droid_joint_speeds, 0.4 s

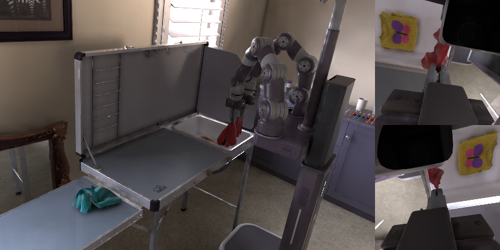R joints -2 1 41 112 17 28 -103, 346 -148 943, 0 14 -99, 100 -1 0, 2. L joints -36 18 27 103 8 30 -61, 349 -43 942, -1 -9 -100, -100 0 1, 10. Torso joints 713. Base. Camera -383 1557 1580, 50 -78 -37, -81 -57 11

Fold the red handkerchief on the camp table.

[-0.01, -0.10, -0.21, -0.01, -0.15, 0.32, 0.18, 1.00, 0.05, -0.13, -0.14, -0.02, -0.06, 0.29, 0.02, 0.95, 0.000, 0.000, 0.000, 0.000]
